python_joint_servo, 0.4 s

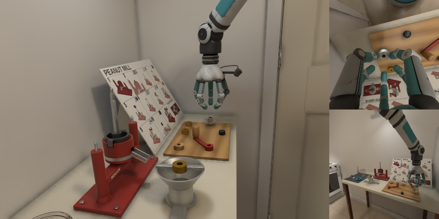R joints 60 60 73 0 47 -62, 385 -562 98, 0 0 -100, 100 3 0, 49, tips 0 -32 147, 31 -10 146, 19 27 147, -19 26 147, -31 -10 147. Torso joints 791. Base. Camera 624 274 320, -7 -96 -27, -99 9 -6
arm.servo_j([1.047, 1.055, 1.270, 0.005, 0.816, -1.079])
arm.gripper.move(0.049)
arm.move_thumb(0.000, -0.032, 0.147)
arm.move_index(0.031, -0.010, 0.146)
arm.move_middle(0.019, 0.027, 0.147)
arm.move_ring(-0.019, 0.026, 0.147)
arm.move_little(-0.031, -0.010, 0.147)
torso.move(0.791)
base.move(0.000, 0.000, 0.000)

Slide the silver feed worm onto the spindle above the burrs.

arm.servo_j([1.048, 1.152, 1.212, 0.005, 0.779, -1.089])
arm.move_little(-0.031, -0.010, 0.146)
